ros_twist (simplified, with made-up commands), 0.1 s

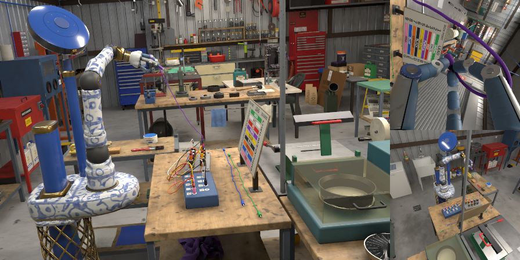R 366 311 1501, 94 6 -34, 35 -20 92, 7, tips 0 -19 147, 8 1 143, -8 1 142. Base. Camera 471 -1662 1685, 3 96 -27, 100 -6 -7

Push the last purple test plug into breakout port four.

twist: {linear: {x: 0.209, y: -0.155, z: 0.054}, angular: {x: -0.02, y: 0.09, z: 0.07}}
gripper: {position: 0.009}
thumb: {thumb_x: 0.000, thumb_y: 0.000, thumb_z: 0.000}
index: {index_x: 0.000, index_y: 0.000, index_z: 0.000}
middle: {middle_x: 0.000, middle_y: 0.000, middle_z: 0.000}
cmd_vel: {linear: {x: 0.000, y: 0.000}, angular: {z: 0.00}}
